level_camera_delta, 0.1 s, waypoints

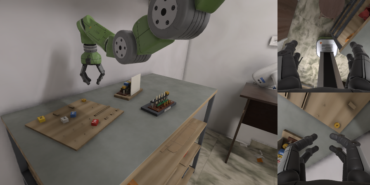R -219 237 723, 0 99 11, -99 2 -15, 30, tips 18 -23 147, 18 23 147, -18 23 147, -18 -22 146. L -255 166 66, 0 100 0, 16 0 99, 126, tips 18 74 147, 18 -74 147, -18 -74 147, -18 74 147. Base. Camera 357, 2 37 93, 100 -6 0

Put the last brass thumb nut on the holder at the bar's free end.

R446567495502489502501t500500500i500501500m500499500r500500500 L500500500500500500500 B500500500
